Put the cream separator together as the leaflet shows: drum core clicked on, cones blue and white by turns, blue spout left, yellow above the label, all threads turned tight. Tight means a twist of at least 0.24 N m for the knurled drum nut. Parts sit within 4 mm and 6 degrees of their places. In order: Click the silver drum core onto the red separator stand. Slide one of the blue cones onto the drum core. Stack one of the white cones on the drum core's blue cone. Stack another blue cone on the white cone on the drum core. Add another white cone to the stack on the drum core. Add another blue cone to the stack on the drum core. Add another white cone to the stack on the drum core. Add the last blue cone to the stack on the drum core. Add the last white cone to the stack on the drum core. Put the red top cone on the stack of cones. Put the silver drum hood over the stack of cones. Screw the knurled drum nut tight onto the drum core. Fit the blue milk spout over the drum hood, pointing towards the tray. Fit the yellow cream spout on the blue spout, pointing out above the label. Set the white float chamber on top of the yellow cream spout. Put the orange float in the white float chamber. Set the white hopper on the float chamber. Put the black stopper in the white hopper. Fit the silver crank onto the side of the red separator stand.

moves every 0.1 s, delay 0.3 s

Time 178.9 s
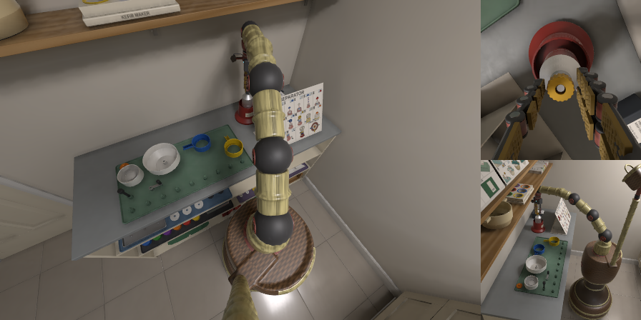C558 R513651472500600500492500600042e521576367

R500498498500447500500
R500498498500447500500
R500498498500446501500
R500498498500446501500
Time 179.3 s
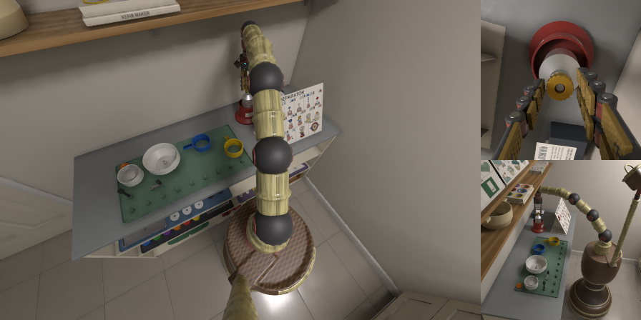C558 R513651472500600500424500565042e521576367

R500498499500446500500
R500498498500446500500
R500498498500446500500
R500498498500446500500
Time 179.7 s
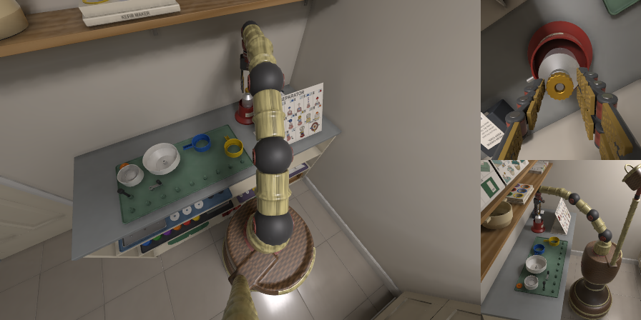C558 R513651472500600500400499494042e521576367

R500497498501447500500
R500498498500447500500
R500498498500446500500
R500498499500446500500
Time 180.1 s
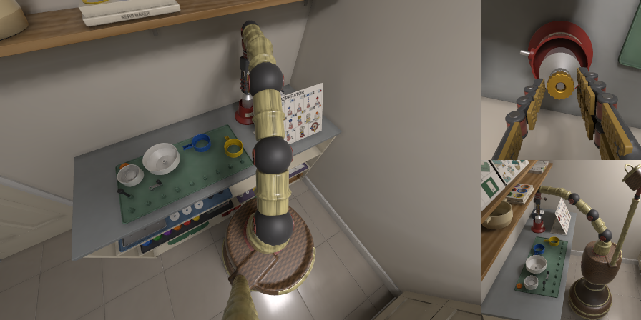C558 R513651472500600500434500425042e521577367

R500498498500446500500
R500498498500446500500
R499498498500446501500
R499498498500446501500
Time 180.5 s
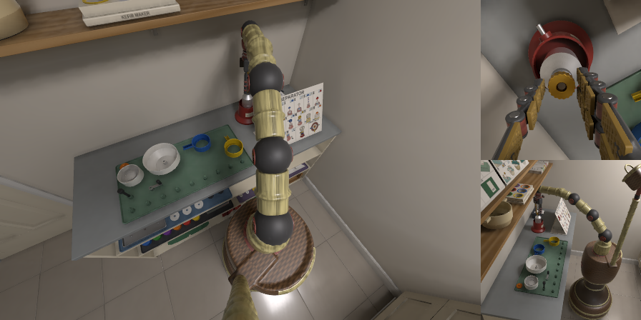C558 R513651472500600500505500400042e521577367

R500498498500447500500
R500498497501447500500
R500498498501450500500
R500497498500467500500
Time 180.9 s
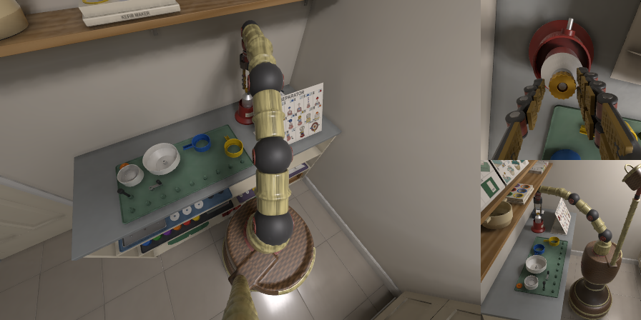C558 R513651472500600499574500433042e521577367

hold
hold
R500499498500500500478
hold
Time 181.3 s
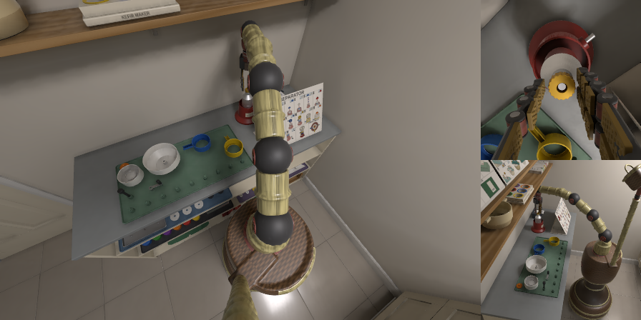C558 R513651472500600500599500484042e521576367

hold
hold
hold
hold
hold
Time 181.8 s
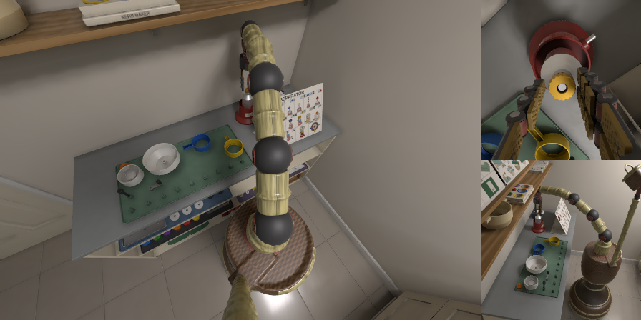C558 R513651472500600500599500485040e521577367

hold
hold
hold
R499498498500504500500
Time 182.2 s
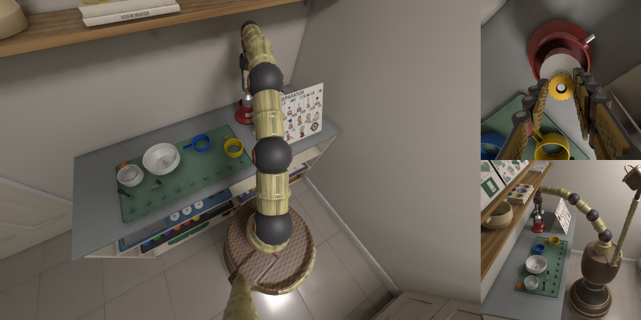C558 R513651472500600500599500485032e521577367

R499498498501524500500
R499498498501545500500
R499498498500555500500
R499498498500558500500
